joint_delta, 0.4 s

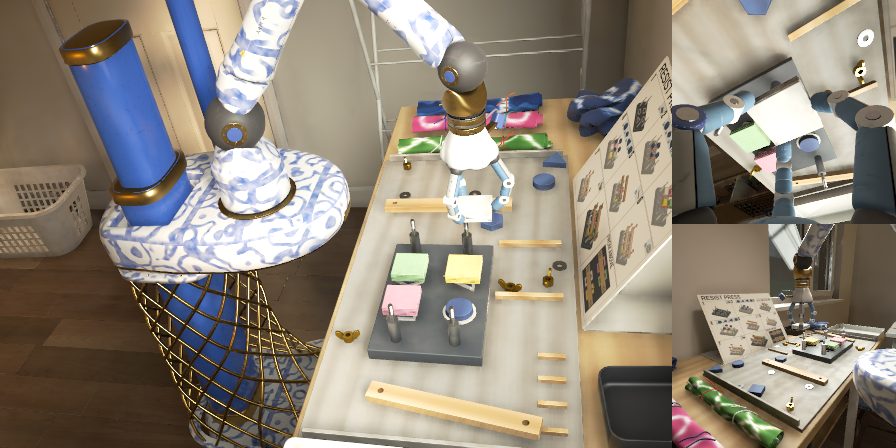R joints -20 28 -37 107 21 52 31, 492 -76 143, 0 0 -100, 53 -85 1, 62, tips 0 -40 146, 32 19 146, -35 20 146. Torso joints 521. Base. Camera 604 -1027 830, -29 76 -58, 96 23 -18

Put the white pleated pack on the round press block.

R651552507473537487361485t500507499i494496498m509493498 B500500500
